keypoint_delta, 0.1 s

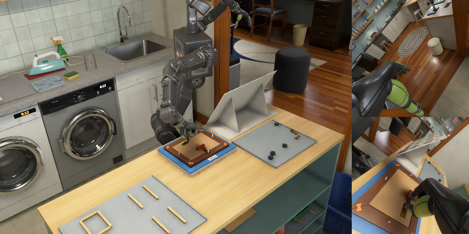R 1 946 1401, 2 100 2, 76 -3 65, 0, tips 15 40 124, 16 56 125, 7 45 63, -10 43 56, -22 41 51. L 447 729 2508, 0 100 0, -97 0 -26, 96, tips 15 12 123, 21 -106 124, 4 -106 125, -13 -107 122, -28 -104 102. Base. Camera 1061, -3 50 86, 100 6 0

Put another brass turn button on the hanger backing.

R480521494497500501498501500t502511496i502489496m500500500r500500500l501499500 L500500500500500500500500500 B500500500
